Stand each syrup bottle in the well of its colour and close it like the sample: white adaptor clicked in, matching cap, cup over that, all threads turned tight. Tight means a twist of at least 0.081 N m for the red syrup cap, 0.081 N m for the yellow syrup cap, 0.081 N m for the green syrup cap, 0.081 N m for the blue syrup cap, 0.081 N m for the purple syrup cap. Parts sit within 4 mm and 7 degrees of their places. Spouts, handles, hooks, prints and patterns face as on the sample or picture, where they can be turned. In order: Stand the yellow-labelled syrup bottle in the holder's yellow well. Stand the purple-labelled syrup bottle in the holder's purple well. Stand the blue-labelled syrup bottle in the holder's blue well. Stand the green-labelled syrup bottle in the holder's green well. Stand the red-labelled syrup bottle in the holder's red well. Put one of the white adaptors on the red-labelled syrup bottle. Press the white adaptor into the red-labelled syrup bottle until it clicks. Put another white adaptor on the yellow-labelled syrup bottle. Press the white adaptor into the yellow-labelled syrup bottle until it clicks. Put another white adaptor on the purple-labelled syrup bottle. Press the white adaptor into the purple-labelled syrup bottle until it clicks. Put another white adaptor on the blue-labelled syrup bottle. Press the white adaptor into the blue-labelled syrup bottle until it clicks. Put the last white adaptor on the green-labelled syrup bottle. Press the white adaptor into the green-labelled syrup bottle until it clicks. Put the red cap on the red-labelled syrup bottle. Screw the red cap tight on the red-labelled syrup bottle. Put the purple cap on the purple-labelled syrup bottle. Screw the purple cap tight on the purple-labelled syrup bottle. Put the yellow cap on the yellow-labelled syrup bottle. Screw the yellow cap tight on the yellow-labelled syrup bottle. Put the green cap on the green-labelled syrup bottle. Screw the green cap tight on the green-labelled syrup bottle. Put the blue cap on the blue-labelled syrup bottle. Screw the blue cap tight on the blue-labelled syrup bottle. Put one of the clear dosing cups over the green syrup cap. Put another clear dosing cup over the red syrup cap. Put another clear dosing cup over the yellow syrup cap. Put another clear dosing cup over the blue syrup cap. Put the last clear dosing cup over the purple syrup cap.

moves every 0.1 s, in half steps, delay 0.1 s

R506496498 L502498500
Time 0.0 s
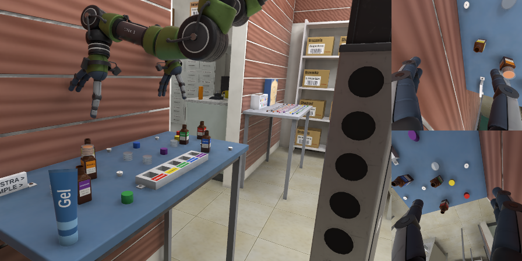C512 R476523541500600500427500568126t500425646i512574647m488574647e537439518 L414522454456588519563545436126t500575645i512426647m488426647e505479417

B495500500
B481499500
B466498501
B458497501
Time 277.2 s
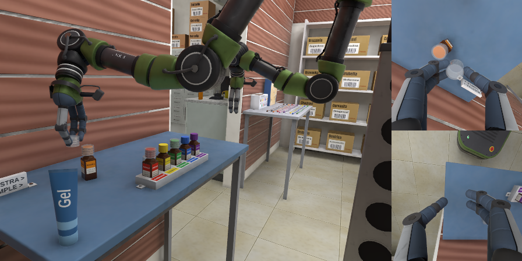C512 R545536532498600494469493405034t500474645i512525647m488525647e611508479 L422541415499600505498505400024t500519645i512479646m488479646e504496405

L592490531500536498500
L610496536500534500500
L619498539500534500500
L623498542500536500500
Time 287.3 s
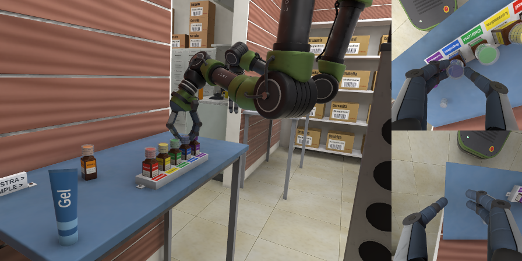C512 R545536532498600494469493405034t500474645i512525647m488525647e611508479 L493550460505600502408505460024t500520644i512480646m488479646e548509392

L502498500t500497499i500502499m500503499
L502496500t500501500i500499500m500499500
L500492500t500502500i500498500m500498500
L500478500t500503500i500497500m500497500
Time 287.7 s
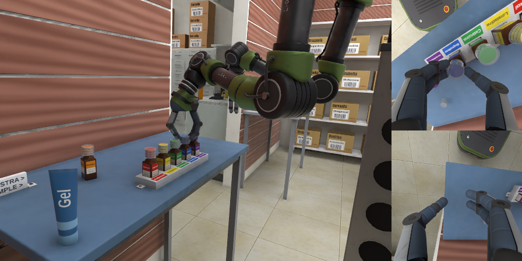C512 R545536533498600494469493405034t500474645i512525647m488525647e611508479 L493550460505600502408505460027t500522645i512479646m488478646e548509392

L500464504t500504500i500496500m500496500
L496456524t500505500i500495500m500495500
L491462545
L482478577
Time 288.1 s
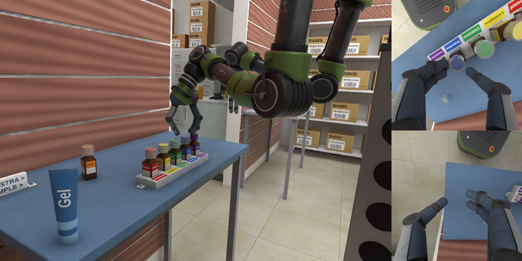C512 R545536532498600494469493405034t500474645i512525647m488525647e611508479 L492545462505600502408505460035t500526645i512475646m488474646e547509394

L476498602t500502501
L473516620
L472528626i500499501
L470534626
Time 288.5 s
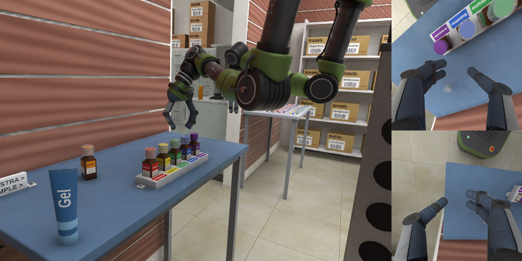C512 R545536533498600494469493405034t500474645i512525647m488525647e611508479 L488545480505600502408505460039t500529645i512473646m488472646e540507408

L470536626
L472540624
L473544618
L478548601
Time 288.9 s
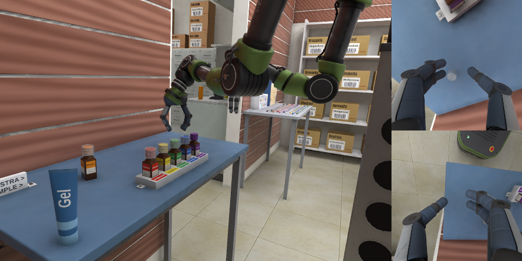C512 R545536533498600494469493405034t500474645i512525647m488525647e611508479 L483552502505600501408505460040t500529646i512472647m488472646e533500427

L484548577
L490544547
L494536524
L498522506
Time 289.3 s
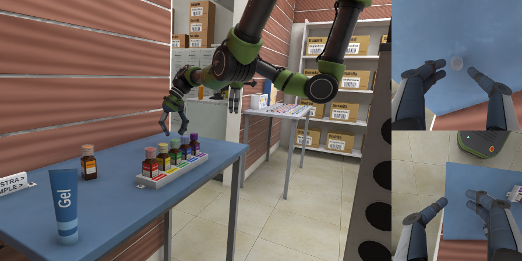C512 R545536533498600494469493405034t500474645i512525647m488525647e611508479 L480560515505600501408505460040t500529646i512472647m488472646e527491441

L500510500
hold
hold
hold
L500512498
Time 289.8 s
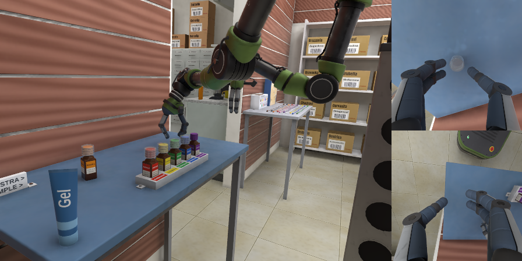C512 R545536533498600494469493405034t500474645i512525647m488525647e611508479 L480562516505600502408505460040t500529646i512472647m488472646e527490443

L500524496500500498500
L500534496
L500530498t500496500i500505500m500504501
L500522498t500495500i500506500
